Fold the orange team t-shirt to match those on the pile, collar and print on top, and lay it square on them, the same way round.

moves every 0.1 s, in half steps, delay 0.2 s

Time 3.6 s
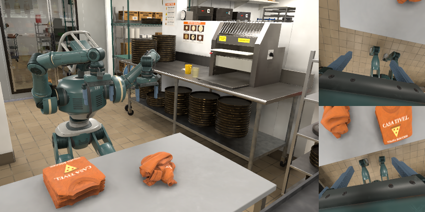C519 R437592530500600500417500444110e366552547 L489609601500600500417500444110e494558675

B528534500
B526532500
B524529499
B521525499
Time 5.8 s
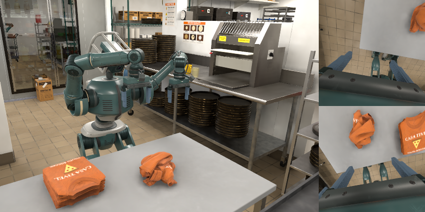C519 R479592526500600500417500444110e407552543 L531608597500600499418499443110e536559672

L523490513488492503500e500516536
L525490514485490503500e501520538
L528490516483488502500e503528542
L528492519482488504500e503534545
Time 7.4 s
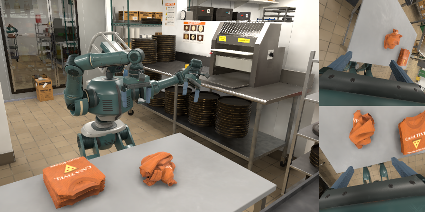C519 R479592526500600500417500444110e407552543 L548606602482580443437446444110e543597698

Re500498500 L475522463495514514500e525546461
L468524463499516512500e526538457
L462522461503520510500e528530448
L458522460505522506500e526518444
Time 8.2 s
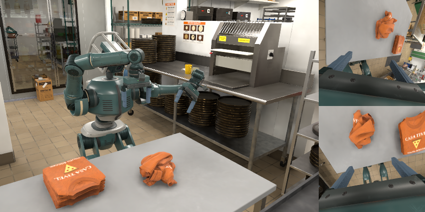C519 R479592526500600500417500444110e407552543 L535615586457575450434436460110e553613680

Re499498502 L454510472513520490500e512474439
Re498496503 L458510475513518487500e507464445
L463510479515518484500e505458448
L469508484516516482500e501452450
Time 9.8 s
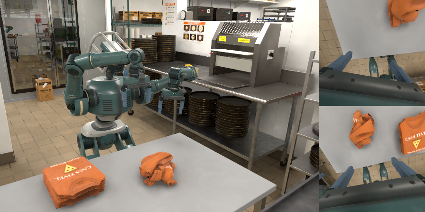C519 R479592526500600500417500444110e407551544 L519620576492600496406491468110e552579647

L506498502503500492500e491484498
L504498501502500494500e496490499
Le497494500
hold
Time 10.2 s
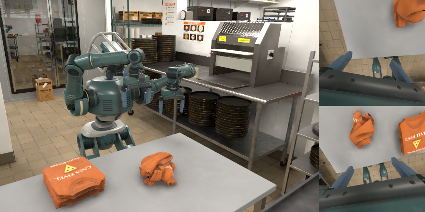C519 R479592526500600500417500444110e407552544 L521619577499600500405499467110e549575646

hold
hold
R493524477497494498500 L491518473
R488550453494488495500 L482534445500498500500
R484564439494486495500 L478542430
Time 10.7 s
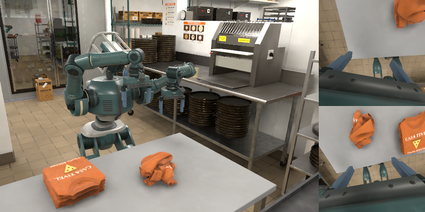C519 R479592526500600500417500444110e407552544 L521619577500600500405500467110e549574646

R484562442492484494500 L478540430
R486558446492484494500 L479540433
R484558445493486492500 L477540432e479506436
R484560442493486492500e469538458 L477540432e476508436
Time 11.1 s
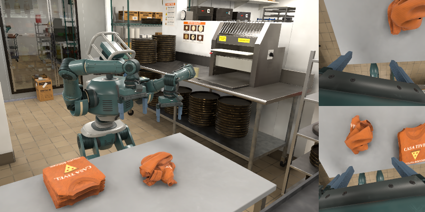C519 R476604515504600496423500436110e401556537 L517627564500600500406500466110e546575632

R484560442492486494500e471542460 L477540432e474514435
R487558445492486494500e476536469 L479542433e473520436
R486554449494486495500 L482538438e471520442
R489534469495492496500 L488522460
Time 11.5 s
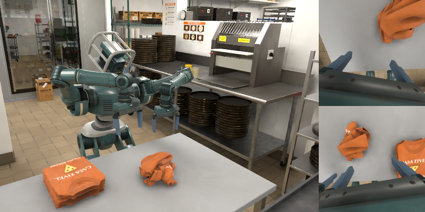C519 R473616503510599491430501428110e395563529 L512635549500600500406500466110e541577618

R496512489
hold
R502498501500500500500
L500500500
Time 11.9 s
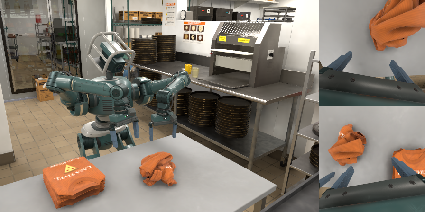C519 R471624496513598489435500424110e392568525 L509640540500600500406500466110e537580610

L498504499500500500492
L490520493500496500500
L481540485500490500484
L475550480500488500500
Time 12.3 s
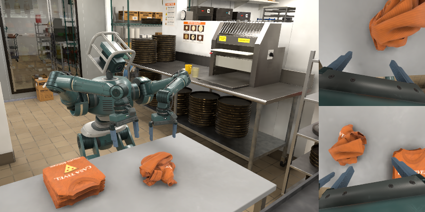C519 R471624496513598489435500424110e392568525 L509640540500600500406500467109e537580610

L473552482500490500491
L473552482500490500500
L478550483500490500497e484518475
L486544489499494502500e489514481
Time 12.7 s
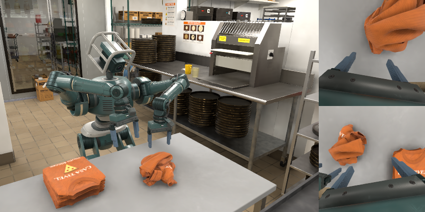C519 R471624496513598489435500424110e392568525 L505650537500600500408500460085e534584604

L492538494499498502496
L496538499
L498536499500500500497
L498536499
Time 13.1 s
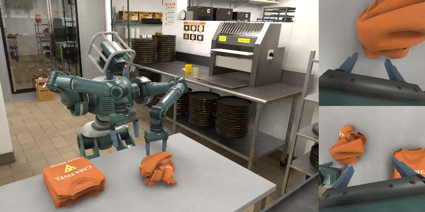C519 R471624496513598489435500424110e392567525 L501660534500600500411500455078e532588600

L498534499
L497522500
hold
hold
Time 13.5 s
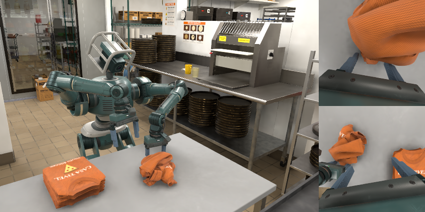C519 R471624496513598489435500424110e392567525 L501667534500600500411500455075e532592599

hold
hold
L500504500501500498460
L500504500501500498460
L502504501501500498460
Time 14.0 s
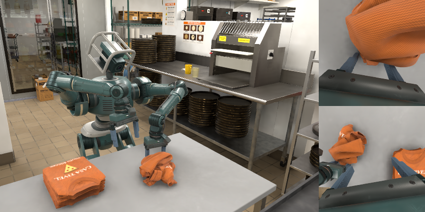C519 R471624496513598489435500424110e392567525 L501668534499600499411499455074e532592599

L503504502501500498490
L500504503501500498490
L499504502503500500490
L502504501503500500490
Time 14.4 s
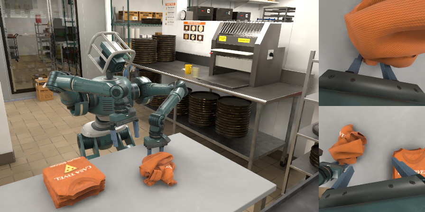C519 R471624496513598489435500424110e392567525 L501668534500600499411499455051e532592599

L502504501500500500490
L502504501500500500490
L502504501501500498490
L502504501503500500490
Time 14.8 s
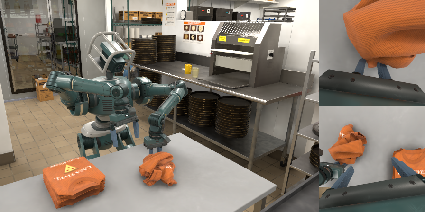C519 R471624496513598489435500424110e392567525 L500668534499600499411499455028e532592599

L500504503503500500490
L500504503500500500491
L502504501501500498494
hold
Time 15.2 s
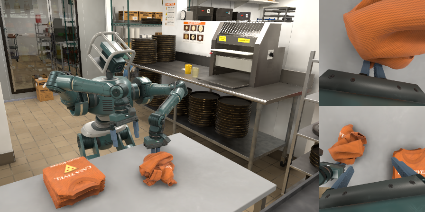C519 R471624496513598489435500424110e392567525 L500668534500600500411499455009e532593599

hold
hold
hold
L500504503500500500490
hold
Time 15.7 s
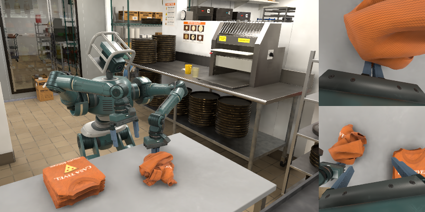C519 R471624496513598489435500424110e392567525 L501668534500600500411500455005e532592599

hold
L502504501
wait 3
R487498497498502499500e481506495 L506476499500500500500
R474496498497504498500e463510492 L510448497497500498500
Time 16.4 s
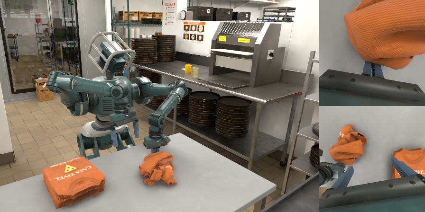C519 R471624496513598489435500424110e392567525 L501668534500600499411500455005e532592599

R466494499496506495500e456506494 L509430495494500498500
R467492497496506495500 L509428495494500498500
R467492497495506496500 L511430496495500496500e497464513
R467494497495506496500 L509430495495500496500e495462514
